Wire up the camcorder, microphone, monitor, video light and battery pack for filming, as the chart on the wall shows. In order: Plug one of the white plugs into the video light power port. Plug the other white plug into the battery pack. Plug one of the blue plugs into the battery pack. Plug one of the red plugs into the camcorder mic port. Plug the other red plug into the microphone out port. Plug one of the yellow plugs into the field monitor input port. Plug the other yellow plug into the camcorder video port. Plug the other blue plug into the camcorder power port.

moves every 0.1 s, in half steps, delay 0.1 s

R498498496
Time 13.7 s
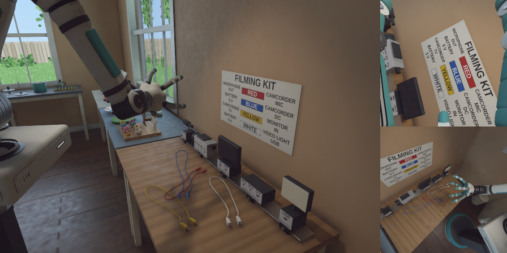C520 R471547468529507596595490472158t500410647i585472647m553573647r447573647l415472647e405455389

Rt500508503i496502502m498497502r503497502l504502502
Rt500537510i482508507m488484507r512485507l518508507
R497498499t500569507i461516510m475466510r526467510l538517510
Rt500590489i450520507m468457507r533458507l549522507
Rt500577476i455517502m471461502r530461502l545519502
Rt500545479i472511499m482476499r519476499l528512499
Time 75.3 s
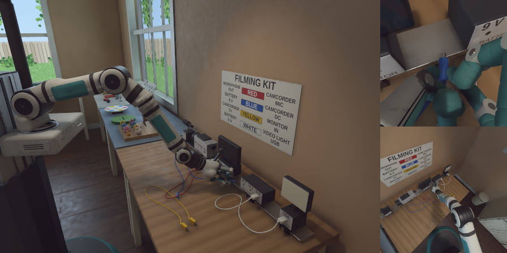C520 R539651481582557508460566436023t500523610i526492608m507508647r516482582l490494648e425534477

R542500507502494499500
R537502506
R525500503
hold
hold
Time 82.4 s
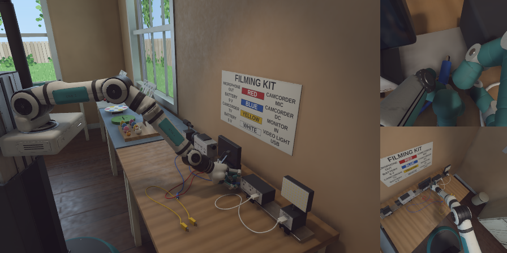C520 R546654482579559516465565432028t500523610i526492608m511514646r516481581l483494647e426543474

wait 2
Rl498500501
Rl497501501
Rl496501501
Rl496501501
Rl496501501
hold
Rl496501502
hold
Rl496502502
R489500500502500499500
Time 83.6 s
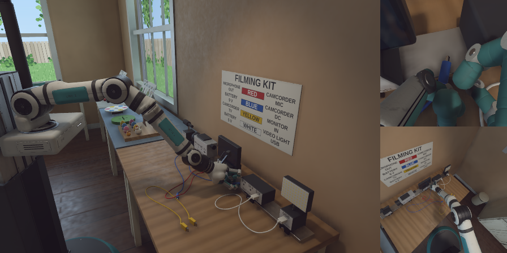C520 R546654482579559516465565432029t500523610i526492608m512516646r516482582l481494647e426543474

R482502499503502497500
R484506498l496502501
R487510499499502498500
Rl496505500
Rl494507500
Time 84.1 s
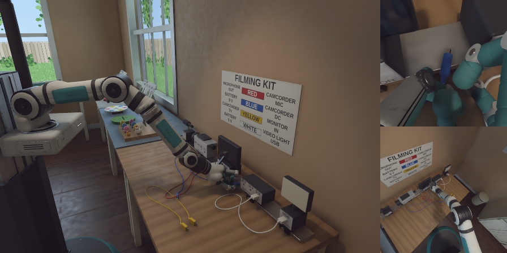C520 R543655482580557516465566434030t500523610i526492608m512516646r516481581l481493647e426542474

R499500498l495504500
Rl499500500
Rl503497500
R499494498l504496500
R498494496l503497500
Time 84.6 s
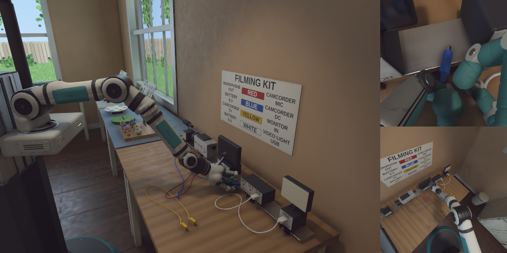C520 R543656482580558515465566433029t500523610i526492608m512516646r516482582l478496647e426542474

Rl503496500
Rl503495500
Rl501499500
hold
Rm495493500l507505500
Rm490486491l516507491
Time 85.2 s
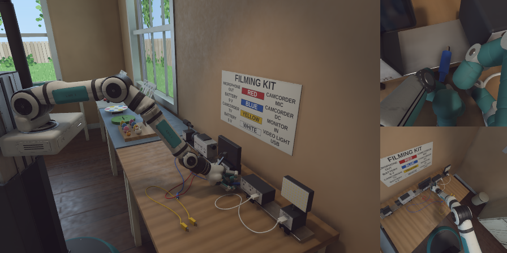C520 R543655482580558515465566433029t500523610i526492608m512516646r516481581l482493647e426542474

Rm490486490l516506490
Rm490487489l516505489
Rm489488489l515506489
Rm488490489l514508488
Rl513509489
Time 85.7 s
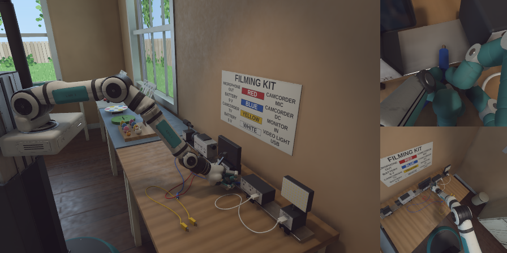C520 R543655482580558515465566433022t500523610i526492608m507505641r516482581l493495642e426542474

Rm487491489
hold
hold
R495488498
R490478496
R473468487
